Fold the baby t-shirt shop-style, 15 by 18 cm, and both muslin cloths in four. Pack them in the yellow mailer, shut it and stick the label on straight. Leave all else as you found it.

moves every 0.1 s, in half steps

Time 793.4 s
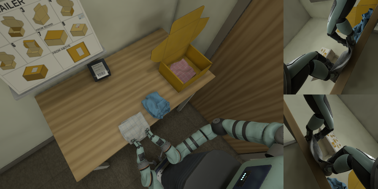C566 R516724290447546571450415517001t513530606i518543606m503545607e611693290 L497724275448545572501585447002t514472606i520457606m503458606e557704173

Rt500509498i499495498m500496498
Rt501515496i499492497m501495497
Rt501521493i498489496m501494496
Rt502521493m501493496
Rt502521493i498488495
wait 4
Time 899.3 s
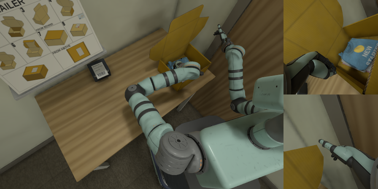C566 R615670426428535560564500577002t577554572i519568588m504571593e646695320 L559690372496600506524507403000t513464604i518455605m504460604e498654316

Rt504491501 L498504499
Rt504490501 L498504499
Rt505488501 L499502497
Rt505488499 L499502497
Rt505489498 L499502497
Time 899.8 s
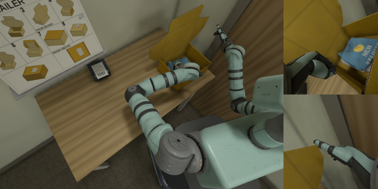C566 R615670426428535560564500577017t584540573i519568588m504571593e646695320 L559691372496600506524507403000t513463604i518455605m504460604e498655316

Rt505489498 L499502497
Rt505489498 L499502497
Rt504488497 L499502497
Rt503489497 L499502497
Rt502492498 L499502497
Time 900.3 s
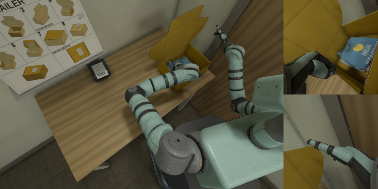C566 R615670426428535560564500577031t589525570i519568588m504571593e646695320 L559693372496600506524507403000t513463604i518455605m504460604e498656315

L499504497
Rt501496500 L499504497
Rt501495499 L498502499
Rt502493498 L498502499
Rt502490496 L499502497
